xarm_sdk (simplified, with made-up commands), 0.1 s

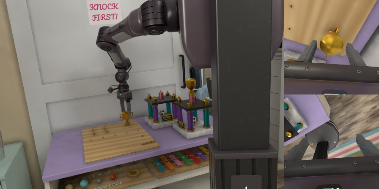R 407 -176 335, 0 0 -100, 0 -100 0, 110. L 521 467 99, 0 0 -100, 78 63 0, 66. Base. Camera -740 181 459, 97 14 -21, 12 -99 -9
right.set_servo_cartesian([407.2, -176.1, 335.4, 179.9, 0.1, 0.0])
right.set_gripper_position(850)
left.set_servo_cartesian([521.0, 466.8, 98.7, -179.8, 0.1, 129.1])
left.set_gripper_position(512)
base.move(0.0, 0.0, 0.0)

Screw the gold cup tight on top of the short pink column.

right.set_servo_cartesian([407.0, -176.1, 335.4, 180.0, 0.2, 0.0])
left.set_servo_cartesian([520.5, 467.3, 87.6, -179.9, 0.1, 129.1])
